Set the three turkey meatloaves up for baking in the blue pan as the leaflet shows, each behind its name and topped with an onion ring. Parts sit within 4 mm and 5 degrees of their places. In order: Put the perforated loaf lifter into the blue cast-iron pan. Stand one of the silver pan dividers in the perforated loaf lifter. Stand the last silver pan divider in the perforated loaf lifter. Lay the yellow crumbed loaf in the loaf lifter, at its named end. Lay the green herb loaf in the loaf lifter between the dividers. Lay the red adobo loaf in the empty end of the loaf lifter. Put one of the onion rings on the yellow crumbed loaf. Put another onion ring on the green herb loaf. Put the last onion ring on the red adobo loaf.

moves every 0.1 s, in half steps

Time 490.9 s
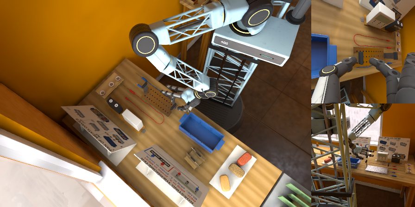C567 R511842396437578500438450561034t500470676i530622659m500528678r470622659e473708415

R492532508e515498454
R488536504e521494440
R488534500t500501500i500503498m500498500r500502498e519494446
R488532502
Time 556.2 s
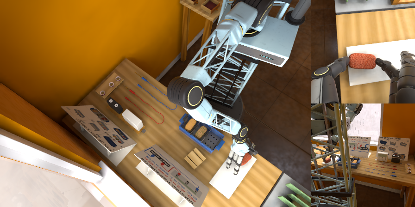C567 R609864317532587461422500437072t500449676i530608670m500545678r470607671e516714354

R500496500t500508499i500493504r500495503
R500480502i500493504r500498501
R498458506
R492432518500498500500i500495502r500499500
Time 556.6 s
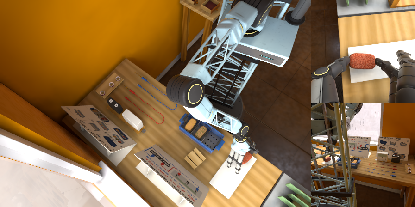C567 R609858318532587461422500437070t500450676i530600674m500543678r470604672e515710354

R484412532500494500500t500509499m500487498r500497501
R467402548500492500500i500497501r500497502
R449406563500490500500t500509499i500496501r500496502
R429422573500490500500
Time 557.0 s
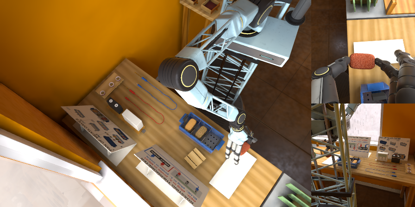C567 R600838329533587463426499432068t500451676i530595676m500542678r470600675e508689361

R415440577500490500500
R405460577500488500500
R397478571502488500500m500488498r500498501
R399498557502490498500
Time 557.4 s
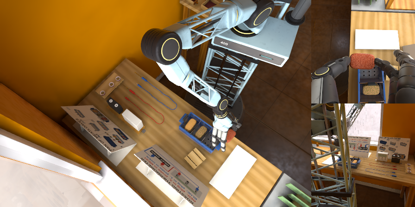C567 R579830345536587465432499427066t500452675i530594676m500541678r470597676e493676382

R407514541502492498500
R424526519500494500500
R442532499500494500500
R464532483t500509500m500487498
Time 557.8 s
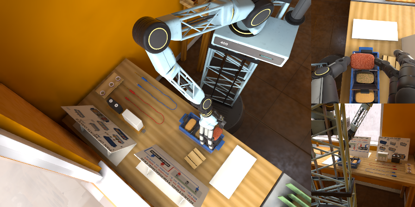C567 R565836348539586467435500424065t500452675i530594676m500541678r470597676e484677396

R480528478502498500500
R492516486
R498504494
hold
